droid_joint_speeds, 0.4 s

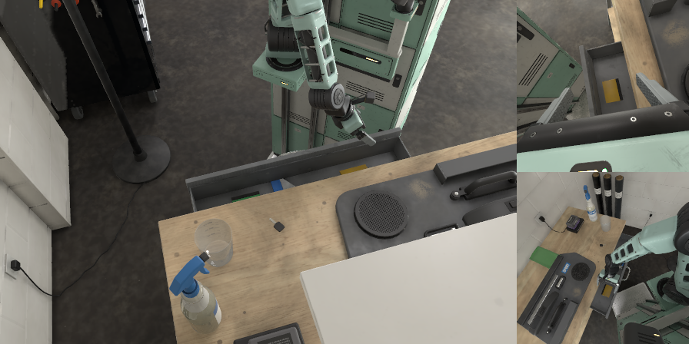R joints -25 21 23 133 52 38 47, 374 225 1017, -42 43 -80, 71 71 0, 110. Torso joints 710. Camera 1243 406 2066, -46 -30 -84, -50 87 -4

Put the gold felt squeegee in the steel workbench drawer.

done
